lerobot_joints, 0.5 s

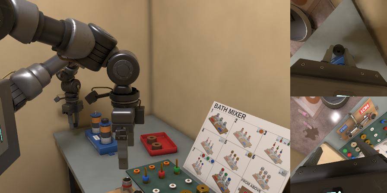R joints 144 -4 -139 90 -36 54 -173, 525 -49 296, 0 0 -100, 0 100 0, 110. L joints 127 45 98 106 49 15 92, 146 706 71, 0 0 -100, 39 92 0, 33. Torso joints 711. Base. Camera 623 -707 623, -7 96 -27, 100 7 -2
{"right_j1.pos": 144.0, "right_j2.pos": -4.2, "right_j3.pos": -138.8, "right_j4.pos": 89.9, "right_j5.pos": -35.6, "right_j6.pos": 53.9, "right_j7.pos": -173.0, "right_grip.pos": 100, "left_j1.pos": 127.4, "left_j2.pos": 45.1, "left_j3.pos": 97.6, "left_j4.pos": 106.1, "left_j5.pos": 49.1, "left_j6.pos": 15.4, "left_j7.pos": 92.2, "left_grip.pos": 30, "t1.pos": 710.7, "forward.pos": 0.0, "left.pos": 0.0, "turn_left.pos": 0.0}

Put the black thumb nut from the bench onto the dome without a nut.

{"right_j1.pos": 144.0, "right_j2.pos": -4.1, "right_j3.pos": -138.9, "right_j4.pos": 89.9, "right_j5.pos": -35.5, "right_j6.pos": 53.9, "right_j7.pos": -173.1, "right_grip.pos": 100, "left_j1.pos": 134.0, "left_j2.pos": 37.4, "left_j3.pos": 95.1, "left_j4.pos": 106.6, "left_j5.pos": 47.2, "left_j6.pos": 22.9, "left_j7.pos": 112.0, "left_grip.pos": 25, "t1.pos": 710.6, "forward.pos": 0.0, "left.pos": 0.0, "turn_left.pos": 0.0}
